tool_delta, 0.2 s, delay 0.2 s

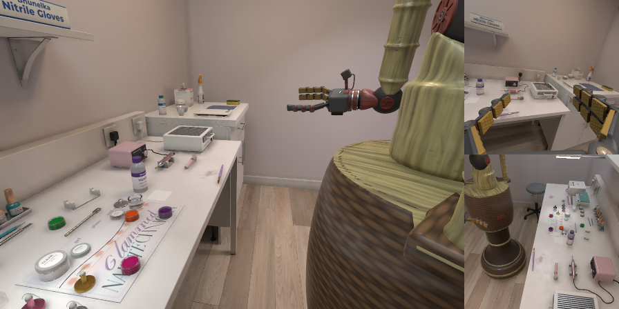R 218 102 846, -86 7 51, 48 -23 85, 130. Camera 373, 0 34 94, 100 0 0

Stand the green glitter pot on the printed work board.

R501419550510493502464
